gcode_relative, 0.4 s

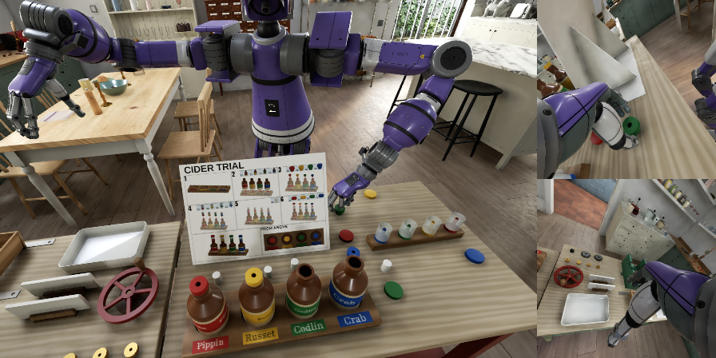R 516 -395 409, 0 0 -100, 100 -6 0, 96, tips 15 -12 123, 21 106 124, 4 106 125, -13 107 122. L 228 300 40, 0 0 -100, -60 80 0, 47, tips 15 -16 124, 24 -78 125, 6 -78 125, -10 -40 66. Base. Camera 871 262 643, -74 -26 -62, -30 95 -4

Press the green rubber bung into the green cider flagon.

T2 G91 G1 X0.6 Y0.3 Z-7.5 A0.0 B0.0 C0.0 S34.3
T2 M100 (thumb) 0.0 -6.6 0.0
T2 M100 (index) 0.0 5.9 -0.2
T2 M100 (middle) 0.0 6.0 0.0
T2 M100 (ring) 0.0 0.0 0.9
